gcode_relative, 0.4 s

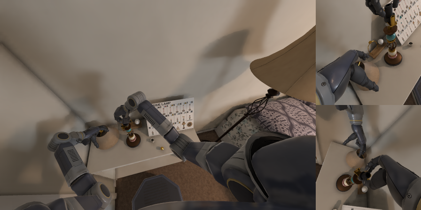R 491 110 329, 0 -1 -100, 43 90 -1, 29, tips 15 25 125, 24 69 125, 7 68 125, -10 40 64, -21 39 59. L 462 280 223, -9 -19 -98, -91 43 0, 96, tips 14 10 124, 24 -103 125, 6 -104 125, -10 -40 66, -22 -39 60. Base. Camera 108 -16 902, 62 -15 -77, -23 -97 0

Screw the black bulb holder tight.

T1 G91 G1 X0.1 Y-0.7 Z0.1 A0.1 B-0.3 C40.4 S29.3
T1 M100 (ring) 0.0 0.0 1.6
